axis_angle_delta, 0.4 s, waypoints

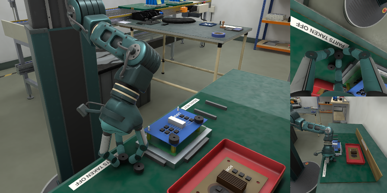R 435 -37 28, 0 0 -100, -24 97 0, 29, tips 0 -23 152, 20 11 152, -20 11 152. Base. Camera 849 -243 428, -75 49 -46, 55 84 0

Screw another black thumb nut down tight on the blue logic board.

position: 0.0 0.0 0.0; gripper: 1.4; thumb: 0.0 0.9 -0.2; index: -1.0 -0.6 -0.3; middle: 0.9 -0.5 -0.3
